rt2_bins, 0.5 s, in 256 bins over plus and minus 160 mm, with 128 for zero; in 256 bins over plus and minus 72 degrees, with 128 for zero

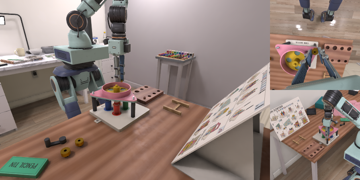R 389 -15 911, 0 0 -100, -34 94 0, 26. Base. Camera 895 -495 1153, -59 70 -40, 76 65 2

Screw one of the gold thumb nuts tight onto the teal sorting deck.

0 129 131 127 129 128 128 222 128 128 128
